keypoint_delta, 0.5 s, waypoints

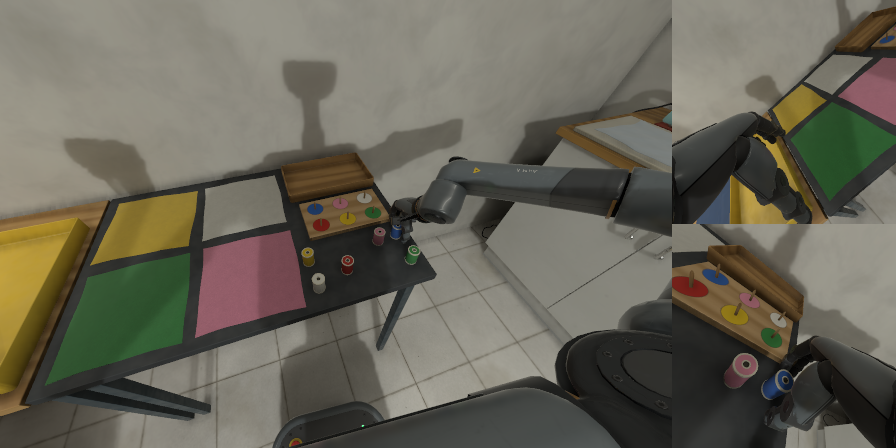R 184 534 462, 1 100 0, -14 0 99, 58, tips 17 9 124, 27 84 125, 6 84 124, -13 40 67. L -550 323 103, 0 100 0, 21 0 -98, 96, tips 17 13 122, 29 -106 123, 6 -107 125, -18 -107 121. Base. Head -12 48. Camera 553, 0 74 67, 100 0 0

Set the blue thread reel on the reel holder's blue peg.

R496500502496500514500500481t500507500i500490500m500490500r500500500 L500500500 B500500500 E504499
